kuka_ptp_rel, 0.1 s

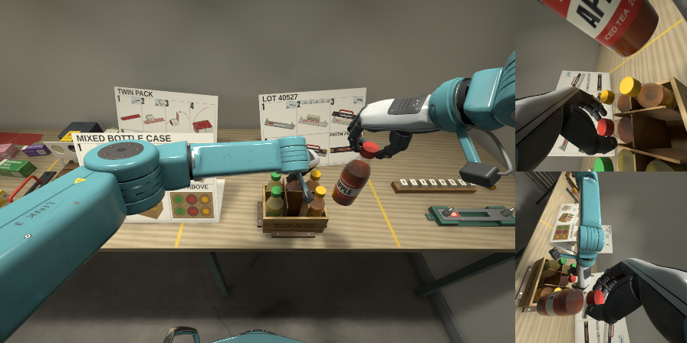R joints 93 69 -75 135 73 -66 11, 418 -213 381, 32 -17 -93, 60 80 6, 23, tips 16 24 124, 24 63 125, 6 61 125. L joints 76 -3 -94 72 36 -57 35, 529 -117 178, 29 19 -94, -65 76 -5, 42, tips 15 -18 124, 24 -75 125, 6 -76 125. Torso joints 434. Base. Head 0 48. Camera 112 0 650, 67 0 -74, 0 -100 0

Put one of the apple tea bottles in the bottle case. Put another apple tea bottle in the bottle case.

R: GRIP(8.1)
L: PTP_REL {A1 1.18, A2 0.33, A3 0.90, A4 1.20, A5 1.12, A6 -1.33, A7 -0.49}
L: GRIP(41.5)
